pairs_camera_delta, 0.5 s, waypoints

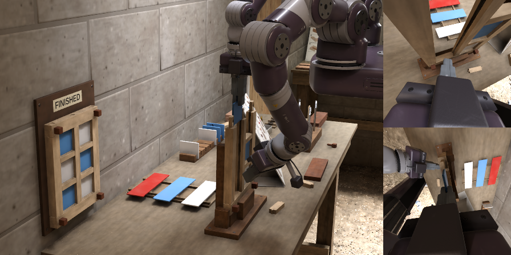R 124 -72 1580, -1 96 29, -93 -11 36, 4. L 152 129 1596, -46 49 74, 79 -17 59, 0. Base. Camera 710, 1 -96 -27

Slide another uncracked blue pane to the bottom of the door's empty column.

R: position x=+0 y=+62 z=+19 rotation rx=+0.0 ry=-0.1 rz=+0.1 grip=-4 | L: position x=-20 y=-6 z=+24 rotation rx=-0.3 ry=-0.2 rz=+0.6 | base forward=+0 left=+0 turn_left=+0.0
